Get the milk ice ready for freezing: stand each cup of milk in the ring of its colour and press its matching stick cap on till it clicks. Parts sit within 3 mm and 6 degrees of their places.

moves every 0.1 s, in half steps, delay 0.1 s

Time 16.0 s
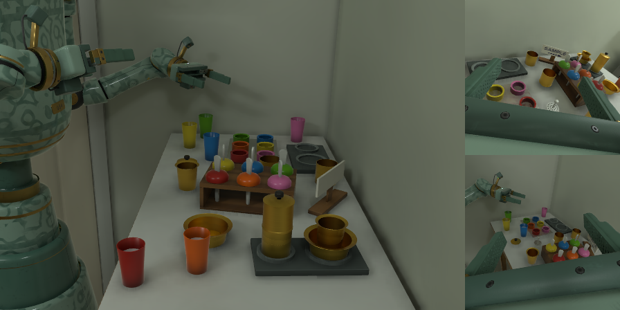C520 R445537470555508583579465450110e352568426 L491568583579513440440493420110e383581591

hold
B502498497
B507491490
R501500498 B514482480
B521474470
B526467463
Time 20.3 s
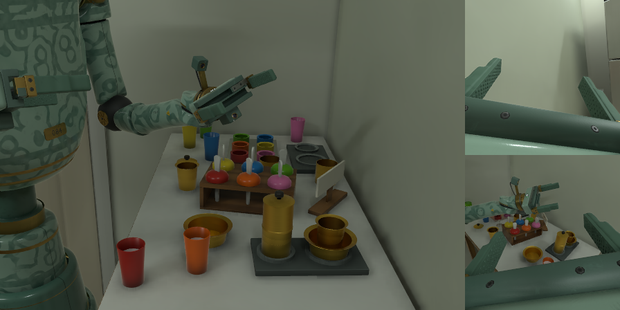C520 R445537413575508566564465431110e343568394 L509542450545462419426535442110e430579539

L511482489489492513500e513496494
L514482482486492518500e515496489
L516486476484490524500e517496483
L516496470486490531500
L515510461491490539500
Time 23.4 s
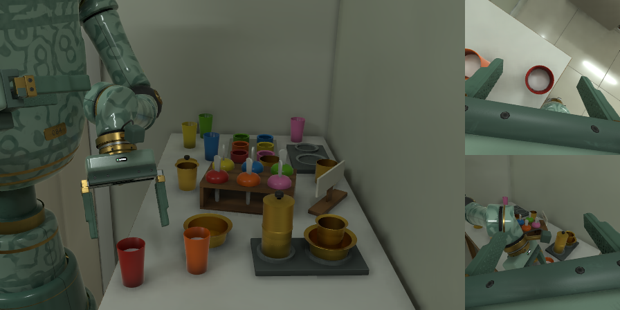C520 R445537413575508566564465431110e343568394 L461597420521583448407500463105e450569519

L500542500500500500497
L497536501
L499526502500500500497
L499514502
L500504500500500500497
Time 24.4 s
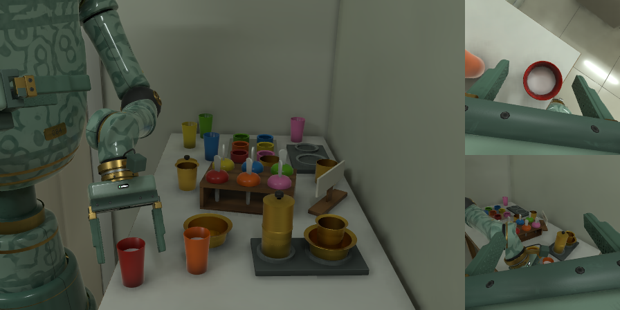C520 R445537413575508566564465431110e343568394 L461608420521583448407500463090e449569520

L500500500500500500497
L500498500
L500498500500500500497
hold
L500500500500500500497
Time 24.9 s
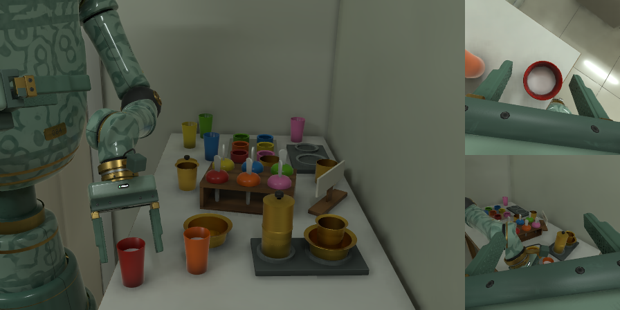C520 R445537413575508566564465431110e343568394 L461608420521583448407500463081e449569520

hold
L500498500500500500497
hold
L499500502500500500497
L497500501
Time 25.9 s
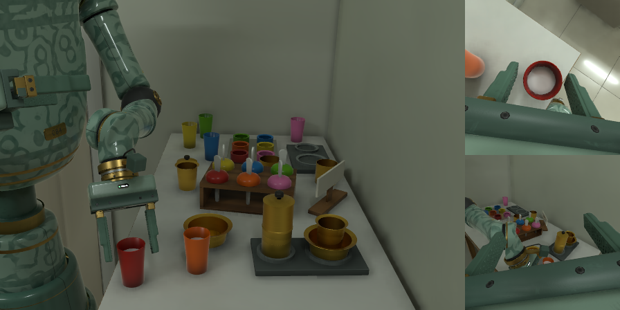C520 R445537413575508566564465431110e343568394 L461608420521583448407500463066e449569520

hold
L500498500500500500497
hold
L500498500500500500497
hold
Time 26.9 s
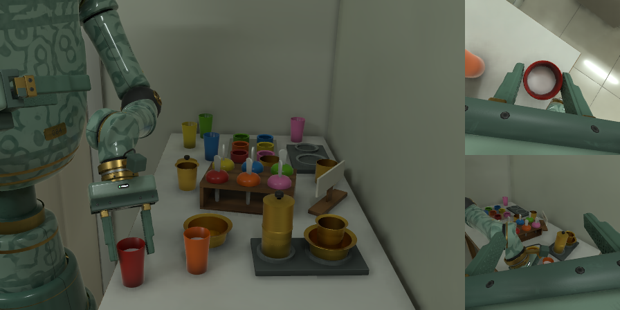C520 R445537413575508566564465431110e343568394 L461608420521583448407500463051e449569520

hold
L500498500500500500497
hold
hold
hold
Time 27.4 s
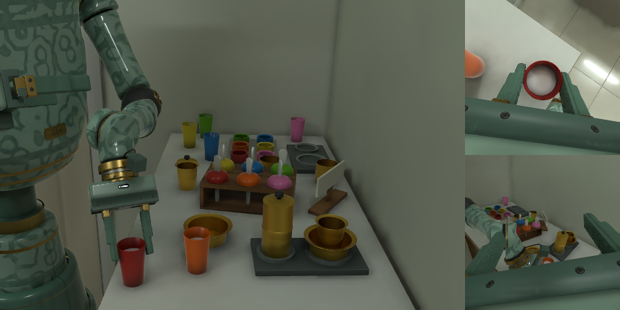C520 R445537413575508566564465431110e343568394 L461608420520583449407500463047e449569520

L499480502
L500458506500498500500e497502501
L503436525500490500500e492506510
L507422548500480500500e486512518
L511430571500470500500
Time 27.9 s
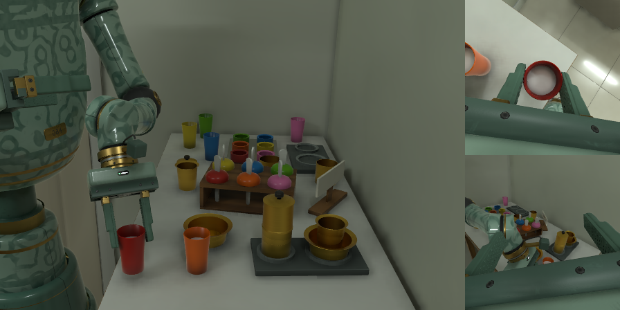C520 R445537413575508566564465431110e343568394 L461600422522583449408500461047e448570521

L513448584500464500500
L514468591500460500500
L513480595501460498500
L513488595501460498500e449524544
L515492596500460500500e444522540
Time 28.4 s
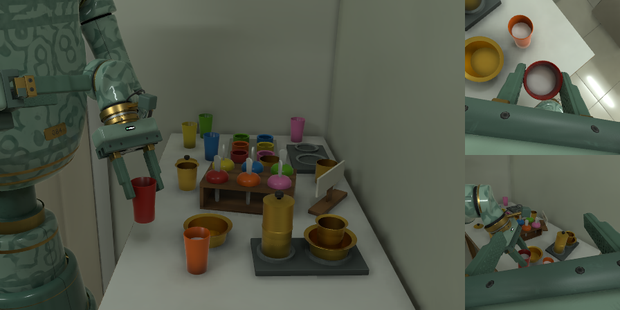C520 R445537413575508566564465431110e343568394 L464588443536583457424500435047e441575531

L515494594502460501500e446518539
L517494594503458499500
L517492594503458499500
L519494595500460500500
L521494596500460500500
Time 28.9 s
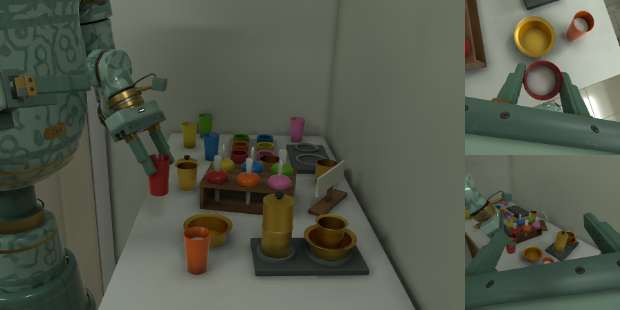C520 R445537413575508566564465431110e343568394 L468586467549583473452500412047e428580541

L523494595503460499500
L525492596503460499500
L526492594502460501500
L526492594500460500500
L529492592500458500500
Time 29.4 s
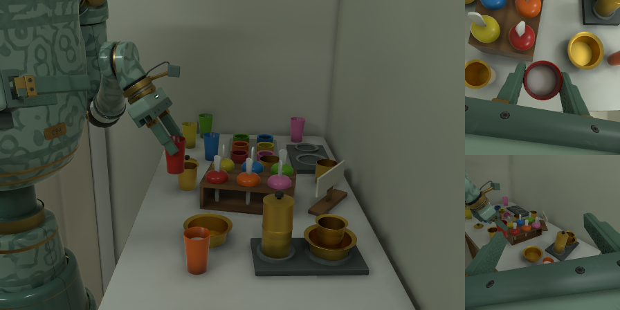C520 R445537413575508566564465431110e343568394 L474584492555583491484500401047e418580549

L531492591503458499500
L532494589502460501500
L534492590502460501500
L534492590501460498500
L535492588501460498500
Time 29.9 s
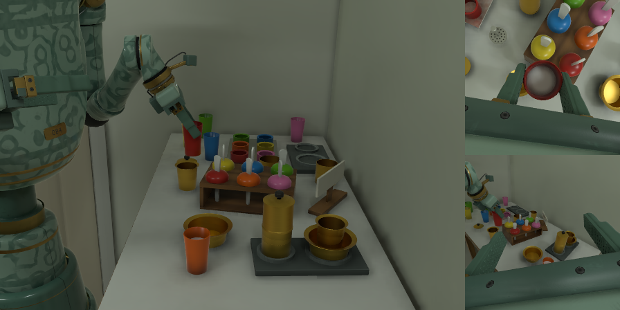C520 R445537413575508566564465431110e343568394 L483582515554583511520500402047e412580549

L537492587500460500500
L540492584502460501500
L543492583503460499500
L541492582501460498500
L543492583500460500500
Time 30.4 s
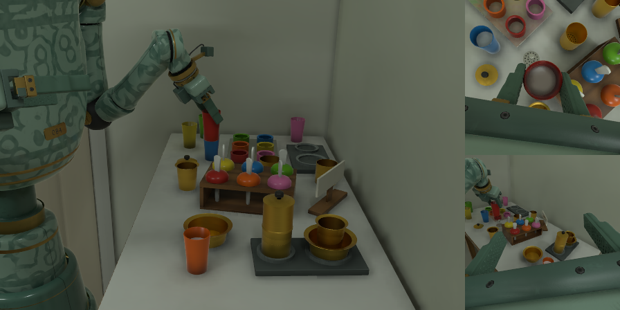C520 R445537413575508566564465431110e343568394 L493580537547583530553500415047e416581544

L544496581500460500500
L544502579502460501500
L544514579503460499500
L543528579501462498500e543492538
L536554568501466498500e524492554
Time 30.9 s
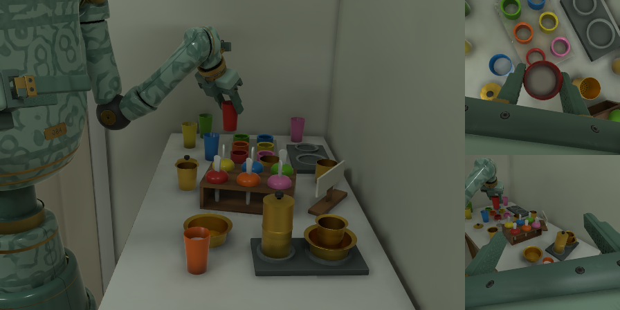C520 R445537413575508566564465431110e343568394 L504581558534583544579501439047e429579543

L529572554500474500500
L517570532500484500500
L508552514
L501530503
L499510502501500498500
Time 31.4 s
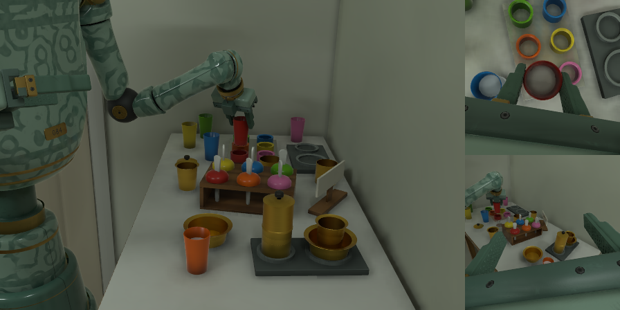C520 R445537414575508566564465431110e343568394 L510596570524583550590501455047e431578554

hold
hold
hold
hold
L499512497
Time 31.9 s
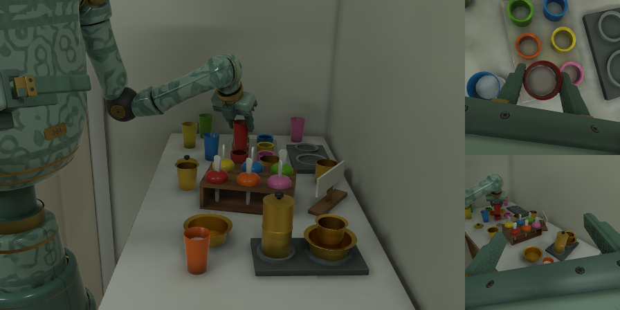C520 R445537414575508566564465431110e343568394 L510597570525583550590500455047e430578555

L499522497
L498526499
L500522500
L500522500
L498522499
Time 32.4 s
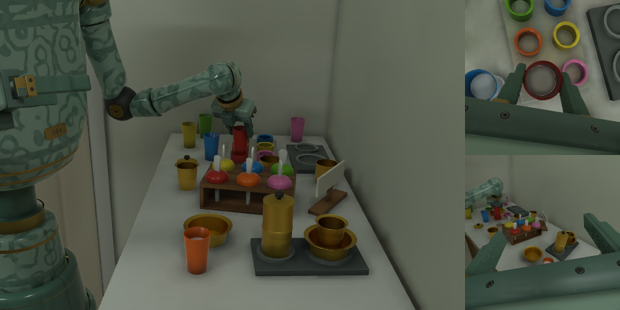C520 R445537414575508566564465431110e343568394 L510602570525583550590500455047e429578557

L500518500
L500516500
hold
hold
hold
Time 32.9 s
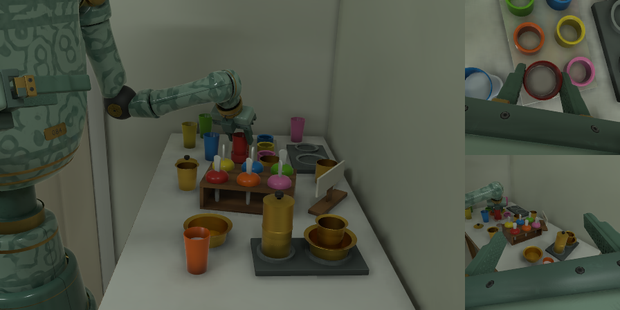C520 R445537414575508566564465431110e343568394 L510606570525583550590500456047e428577559

L500500500500500500511
hold
L500500500
hold
L500490500
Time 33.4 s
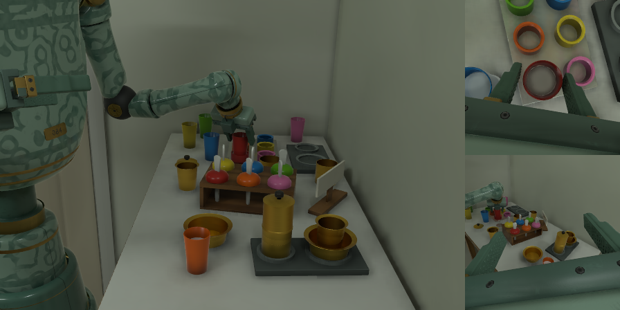C520 R445537414575508566564465431110e343568394 L510607570525583550590500456058e428577559

L500472500
L501446498
L501420498
L492416516500500500510
L474436546
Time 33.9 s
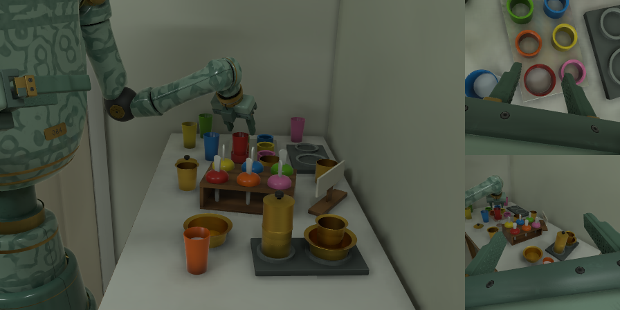C520 R445537414575508566564465431110e343568394 L510596569525583550589500455058e431578554

L460468577
L451500593499498502500
L447516598
L448522596
L448520596
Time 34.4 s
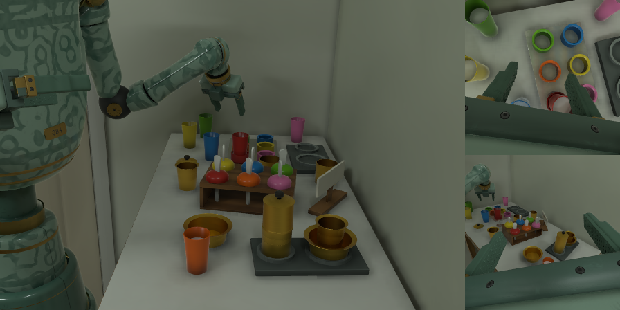C520 R445537414575508566564465431110e343568394 L500590588524583550590500456068e423577562

L446520597
L446520595
L449520594
L457516578
L469512559
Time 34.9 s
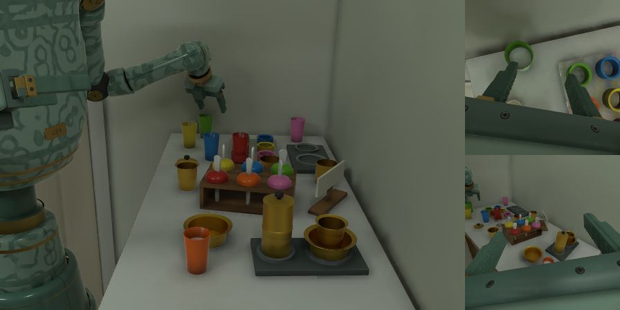C520 R445537414575508566564465431110e343568394 L487595612524583550590500456068e404570580

L480508535
hold
L497500501
L500498500
hold
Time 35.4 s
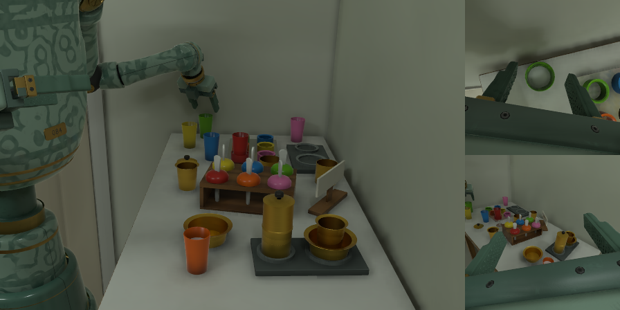C520 R445537414575508566564465431110e343568394 L483597621524583550590500456068e399566584

L501506503501500498497
L504520506
L503532508500500500497
L502540507
L500540504500500500497
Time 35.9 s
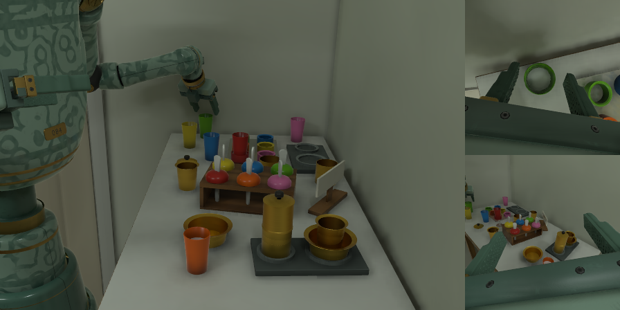C520 R445537414575508566564465431110e343568394 L483601622525583550590500456063e399566585

L500534500
L500522500500500500497
hold
L500502500500500500497
hold
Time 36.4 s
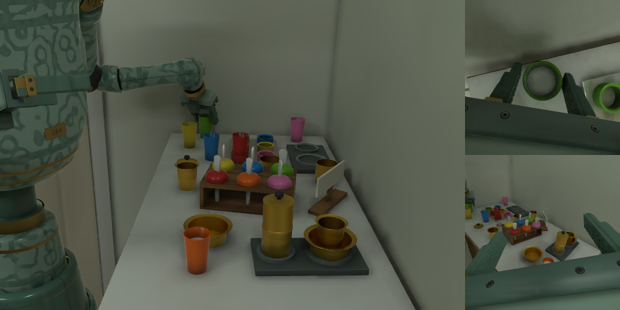C520 R445537414575508566564465431110e343568394 L483608622524583550590500456057e398566585

L500498500500500500497
L500498500
L500498500500500500497
hold
L500500500500500500497
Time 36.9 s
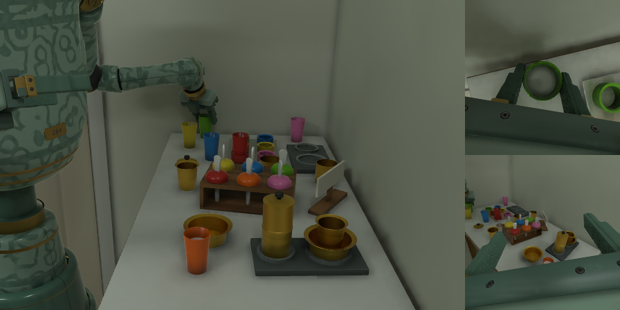C520 R445537414575508566564465431110e343568394 L483608622524583550590500456048e398566585

hold
hold
hold
hold
hold
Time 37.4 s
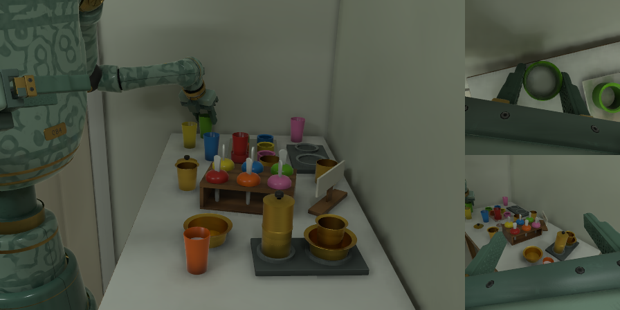C520 R445537414575508566564465431110e343568394 L483608622524583550590500456047e398566585

L503482499500502500500
L511464494500504500500
L537450482500514500500
L562448468500524500500e541496516
L580458458500532500500e551494518
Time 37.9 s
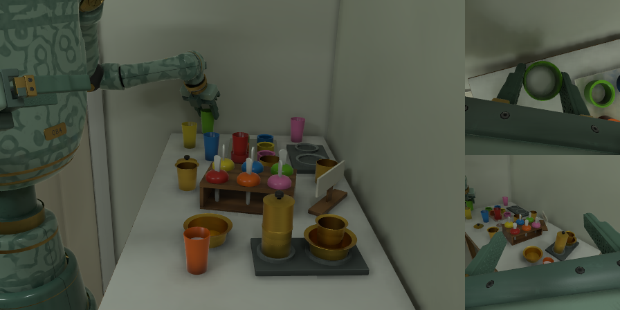C520 R445537414575508566564465431110e343568394 L487602621527583549588500452047e400565586

L589470453500536500500e556490522
L588480455500536500500e558488522
L581488456500534500500e553488518
L560504467499526497500e537492510
L534518479499516497500
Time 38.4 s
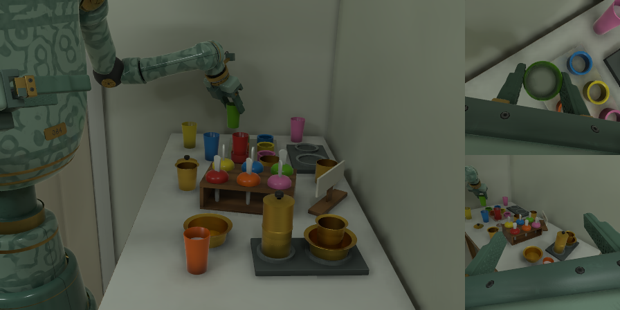C520 R445537414575508566564465431110e343568394 L508595609540583539569501428047e415563591

L512518492
L503508497500502500500
L500500500
hold
hold
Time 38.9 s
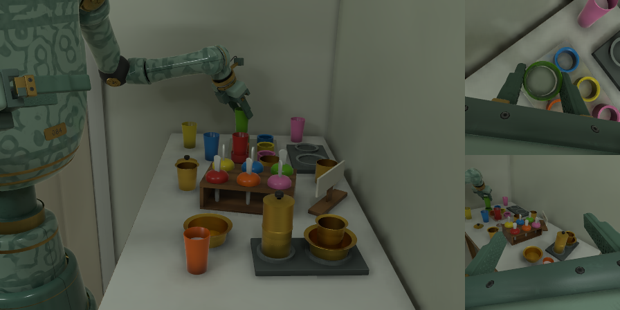C520 R445537414575508566564465431110e343568394 L513598607543583536564500423047e418562592

hold
L498510499
L499520497
L499524497
L500524500
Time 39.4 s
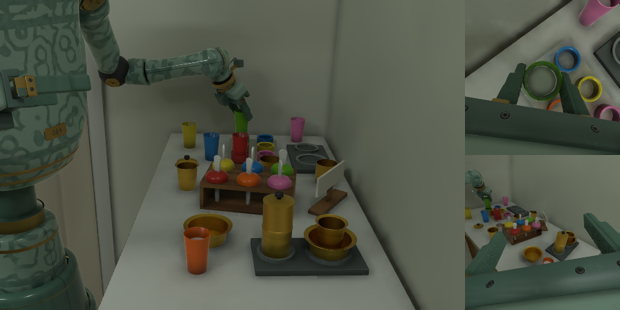C520 R445537414575508566564465431110e343568394 L513600606543583536564500423047e417563591

L500522500
L500520500
L498518499
L498516499
hold
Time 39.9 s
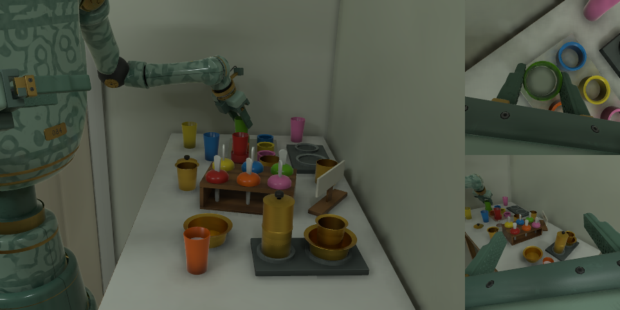C520 R445537414575508566564465431110e343568394 L513606606543583536564500423047e417563591

hold
hold
L500504500499500502511
hold
L500500500
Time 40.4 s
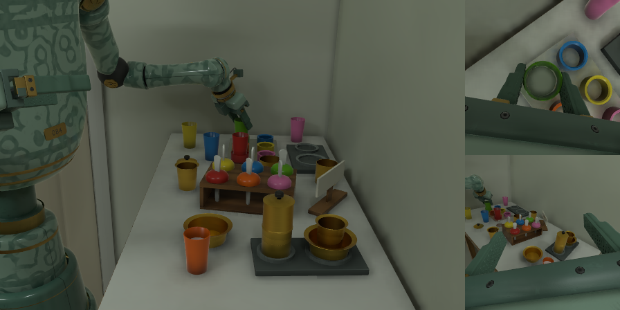C520 R445537414575508566564465431110e343568394 L513607606543583536564500423058e417563591

hold
L498490499
L500476500
L502454501e503496503
L502430501e506494507
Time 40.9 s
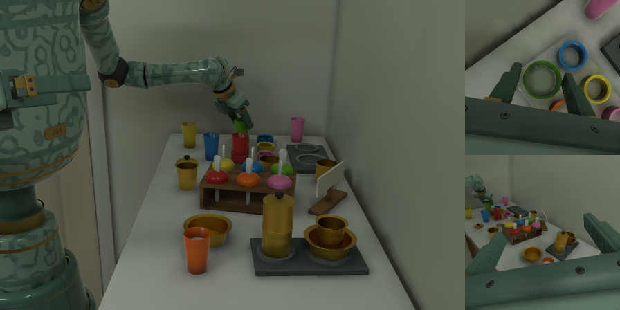C520 R445537414575508566564465431110e343568394 L513605606543583536564500423058e417563591

L522430504501502498510e526488510
L560456512501506498500e555482513
L589484519501508498500e576478510
L597504520501508498500
L599510521501508496500
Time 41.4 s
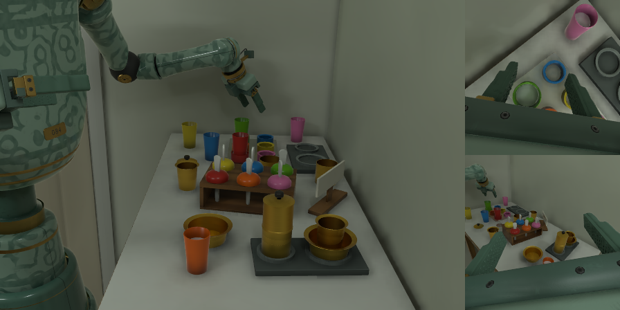C520 R445537414575508566564465431110e343568394 L523593608545582535561500421068e427559593

L600512519501510496500
L598512518504510495500
L593512519504510495500
L578510515501508496500
L558504512501506498500
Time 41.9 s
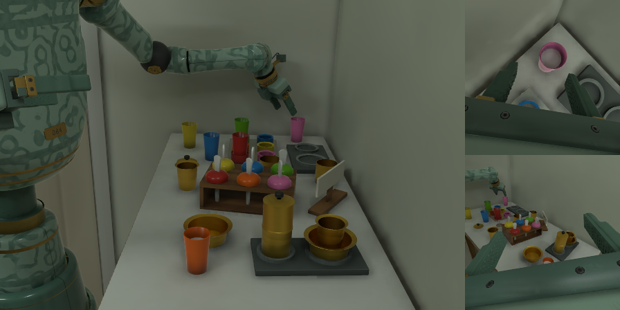C520 R445537414575508566564465431110e343568394 L548596614549581533555500417068e449552591

L535502505501504498500
hold
hold
L500500500
hold
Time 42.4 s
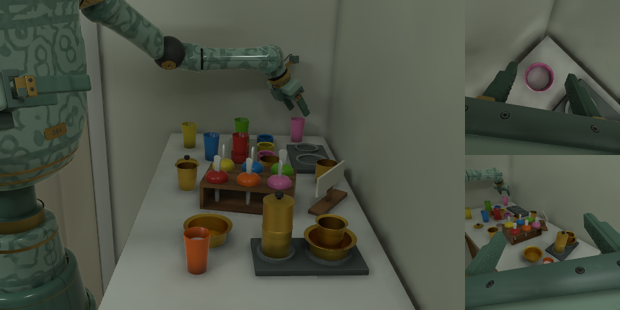C520 R445537414575508566564465431110e343568394 L557597615551580532553500415068e457548587

hold
L503514503500500500497
L506528507
L507540505500500500497
L506542502
